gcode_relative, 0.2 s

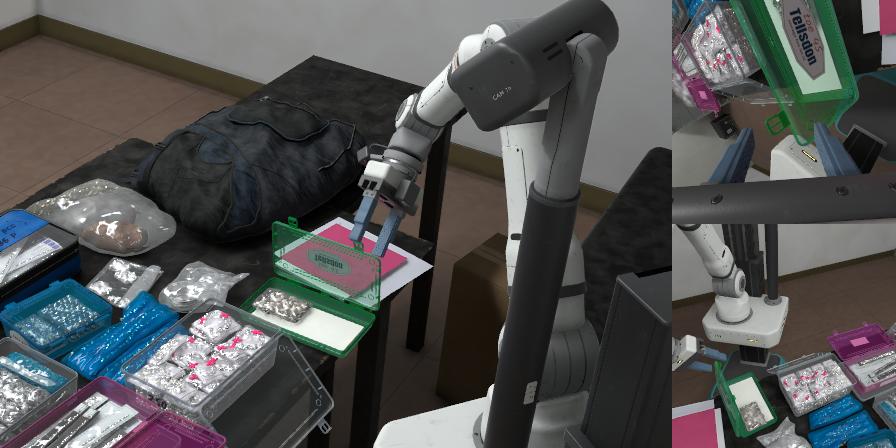R 443 90 920, -43 57 -70, 15 -72 -68, 58. Camera -838 752 1866, 76 -36 -54, -39 -92 6

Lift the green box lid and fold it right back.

G91 G1 X-4.1 Y4.7 Z-12.5 A-6.9 B-5.4 C0.2 S58.4
